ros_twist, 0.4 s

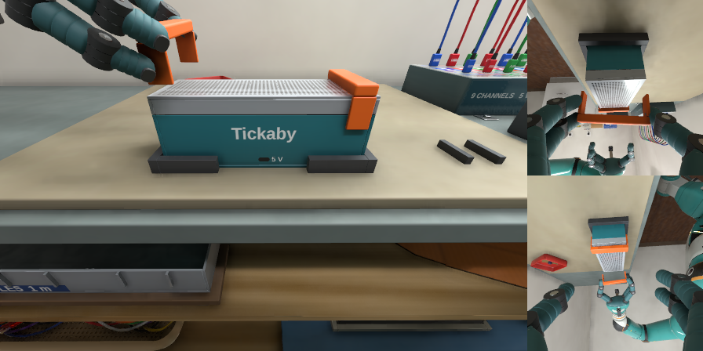R 389 -153 180, 0 78 -63, -100 0 1, 96, tips 0 -57 145, 12 55 147, -12 56 147. L 395 80 115, 6 -78 -62, 100 0 9, 73, tips 0 44 145, 12 -46 147, -12 -46 146. Base. Head 0 33. Camera 191 0 117, 83 0 -55, 0 -100 0

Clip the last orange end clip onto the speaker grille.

right_twist: {linear: {x: 0.000, y: 0.000, z: 0.000}, angular: {x: 0.00, y: 0.00, z: 0.00}}
right_gripper: {position: 0.097}
right_thumb: {thumb_x: 0.000, thumb_y: 0.000, thumb_z: 0.000}
right_index: {index_x: 0.000, index_y: 0.000, index_z: 0.000}
right_middle: {middle_x: 0.000, middle_y: 0.000, middle_z: 0.000}
left_twist: {linear: {x: 0.002, y: 0.003, z: -0.025}, angular: {x: -0.02, y: 0.00, z: 0.01}}
left_gripper: {position: 0.058}
left_thumb: {thumb_x: 0.000, thumb_y: 0.000, thumb_z: 0.000}
left_index: {index_x: 0.000, index_y: 0.000, index_z: 0.000}
left_middle: {middle_x: 0.000, middle_y: 0.000, middle_z: 0.000}
cmd_vel: {linear: {x: 0.000, y: 0.000}, angular: {z: 0.000}}
head: {pan: 0.00, tilt: 0.00}
